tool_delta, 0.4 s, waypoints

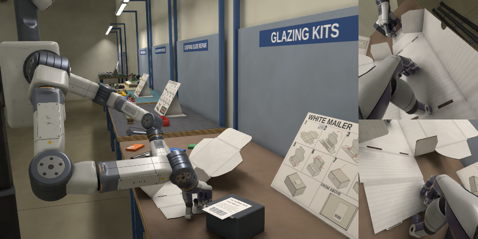R 34 481 989, 5 100 7, 45 -8 89, 29, tips 13 16 107, 16 76 108, 6 43 74, -10 40 66, -21 39 60. L -96 464 1288, 2 100 -1, -32 2 95, 83, tips 14 4 124, 21 -94 125, 4 -93 125, -12 -96 122, -28 -96 107. Base. Camera 480, -1 18 98, 100 3 0

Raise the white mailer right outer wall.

R502507494500501500497t508503499i500500500m500500499r500500499l500500500 L502504524498502501485t499486502i500500500m500487502r500499500l499500500
